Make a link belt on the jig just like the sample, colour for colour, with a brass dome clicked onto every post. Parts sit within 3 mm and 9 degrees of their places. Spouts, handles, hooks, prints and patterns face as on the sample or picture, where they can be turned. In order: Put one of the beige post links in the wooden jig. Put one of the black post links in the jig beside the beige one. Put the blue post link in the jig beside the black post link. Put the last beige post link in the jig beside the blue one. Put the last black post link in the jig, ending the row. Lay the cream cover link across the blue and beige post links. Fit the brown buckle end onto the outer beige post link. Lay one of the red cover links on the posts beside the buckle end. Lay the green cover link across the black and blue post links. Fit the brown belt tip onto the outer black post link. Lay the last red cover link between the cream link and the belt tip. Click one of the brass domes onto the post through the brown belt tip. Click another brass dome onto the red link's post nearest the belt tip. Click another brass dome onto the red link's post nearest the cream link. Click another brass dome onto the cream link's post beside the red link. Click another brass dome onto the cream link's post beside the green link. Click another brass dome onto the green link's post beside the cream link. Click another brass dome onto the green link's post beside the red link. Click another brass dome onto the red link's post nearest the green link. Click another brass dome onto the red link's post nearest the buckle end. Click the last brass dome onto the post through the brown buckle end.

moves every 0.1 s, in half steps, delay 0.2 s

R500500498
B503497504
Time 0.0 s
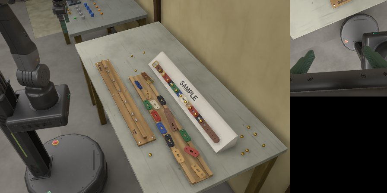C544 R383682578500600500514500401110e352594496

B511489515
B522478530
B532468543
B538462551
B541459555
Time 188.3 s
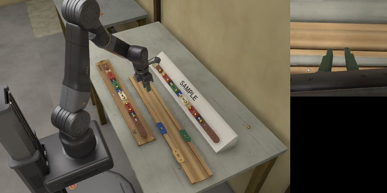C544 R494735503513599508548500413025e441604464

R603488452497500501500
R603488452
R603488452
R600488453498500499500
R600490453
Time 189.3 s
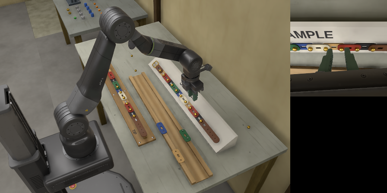C544 R549729478510599506548501413025e471615456

R600506453
R600514453497500501500
R597526456
R594536457
R592542457500500500500
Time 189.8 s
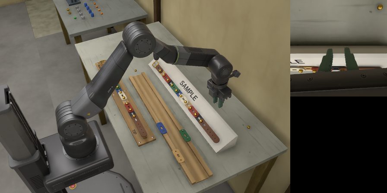C544 R577731466509599505548500412025e490629453

R590544458
R586544460500500500500
R580538464
R558528475
R535516484
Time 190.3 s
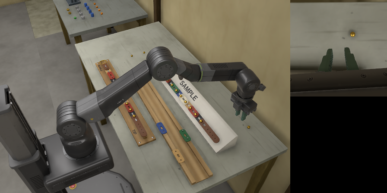C544 R602742454507600505548501413025e509655448

R513504495
R503500499
hold
hold
R497512501
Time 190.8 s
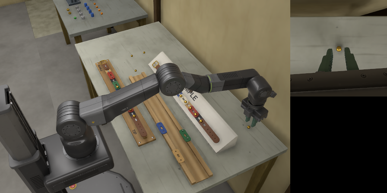C544 R611747450508600505548500413025e515670447

R499526502
R500532500
R498526499
R496514500
R497504501
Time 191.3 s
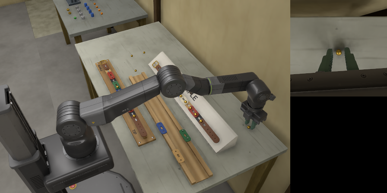C544 R612752450508600505548500412025e516673447

hold
R497498501500500500475
hold
hold
hold
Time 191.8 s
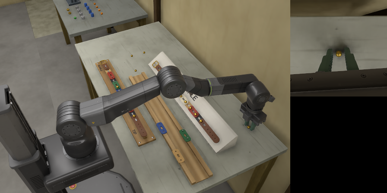C544 R612754450508600505548500412025e516674447

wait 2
R498496499
R496488500
R492476503
R473464512
R451458523
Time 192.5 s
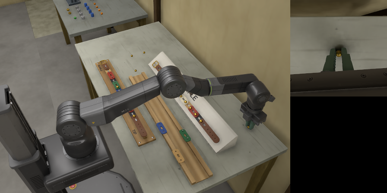C544 R611753450508600505548500412012e516673447

R430450533
R415446542
R410446544
R407448545
R407452545499500502500
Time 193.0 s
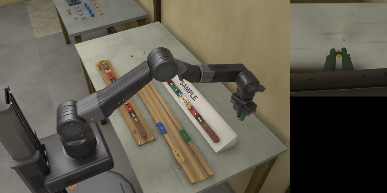C544 R598742457508600505548500412012e506650450

R405454545
R404466546
R402476547
R399488549
R398496550
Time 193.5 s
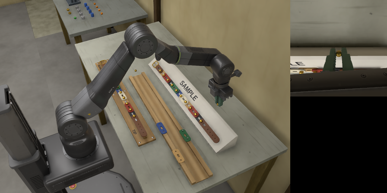C544 R573730469508600504548500412012e487627454

R398500550
R399502549
R399504549
R399508549
R399508549
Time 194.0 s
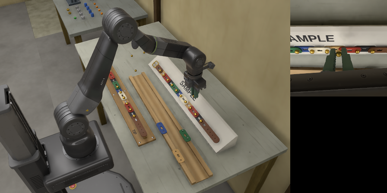C544 R546729483508600504548500412012e470615459

R399508549
R399508549
R399510549
R399508549
R399508549
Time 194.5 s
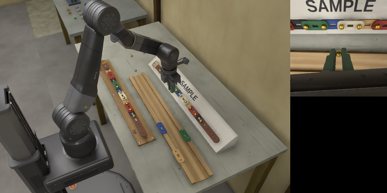C544 R519731496508600504548500412012e455609463

R400508547
R398510546
R399508549
R399508549
R400508547
